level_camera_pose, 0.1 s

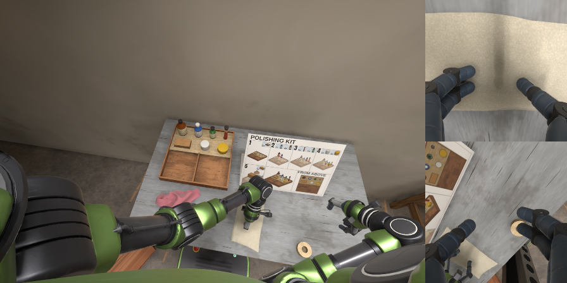R 466 759 140, 5 99 13, 50 8 -86, 53, tips 0 -36 146, 12 35 147, -12 35 147. L 163 960 178, 0 100 1, -29 1 -96, 53, tips 0 35 146, 12 -35 147, -12 -35 146. Base. Camera 977, 0 85 53, 100 0 0
R617690285505599513550508414053t500500500i500500500m500500500 L541740294500600501471501404053t500500500i500500500m500500500 B500500500

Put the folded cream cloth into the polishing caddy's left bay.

R617690285505599513550508414054 L541740294500600501471501404043t500495500i500505500m500505500
